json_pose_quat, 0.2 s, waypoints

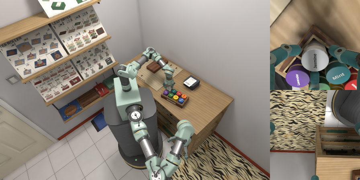R 298 -399 259, 0 0 -100, 0 100 0, 142, tips 0 -82 147, 71 41 147, -71 41 147. L 419 228 72, 1 0 -100, 95 31 1, 56, tips 0 35 146, 31 -18 147, -31 -19 147. Base. Camera 78 -742 1306, 0 65 -76, 98 -17 -14
{"right": {"position": [0.298, -0.399, 0.259], "rotation": [0.001, 0.000, -1.000, -0.001], "gripper": 0.142, "thumb": [0.000, -0.082, 0.147], "index": [0.071, 0.041, 0.147], "middle": [-0.071, 0.041, 0.147]}, "left": {"position": [0.419, 0.228, 0.072], "rotation": [0.006, 0.585, 0.811, 0.002], "gripper": 0.056, "thumb": [0.000, 0.035, 0.146], "index": [0.031, -0.018, 0.147], "middle": [-0.031, -0.019, 0.147]}, "base": [0.000, 0.000, 0.000]}

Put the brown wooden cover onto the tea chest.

{"right": {"rotation": [0.001, 0.000, -1.000, 0.000]}, "left": {"position": [0.420, 0.231, 0.113], "rotation": [0.007, 0.585, 0.811, 0.002], "gripper": 0.045, "thumb": [0.000, 0.030, 0.146], "index": [0.026, -0.015, 0.147], "middle": [-0.026, -0.016, 0.147]}}
